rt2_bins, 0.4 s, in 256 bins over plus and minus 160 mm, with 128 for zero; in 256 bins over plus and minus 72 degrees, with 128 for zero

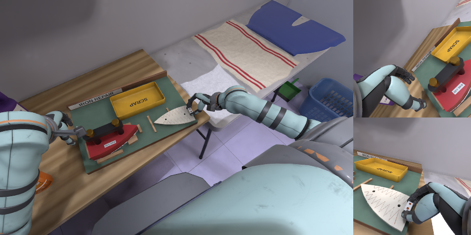R 382 -286 45, 6 53 -85, 99 -14 -1, 20, tips 13 22 104, 17 54 105, 4 55 105. L 405 114 182, 0 0 -100, -100 2 0, 51, tips 13 -8 105, 18 -71 106, 4 -71 105. Base. Camera 86 -36 620, 44 -27 -86, -49 -87 3

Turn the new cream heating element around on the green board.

0 128 128 145 129 128 128 237 127 124 130 128 131 130 128 129 129 128 128 128 128 128 128 95 128 128 128 128 128 128 128 128 128 128 128 128
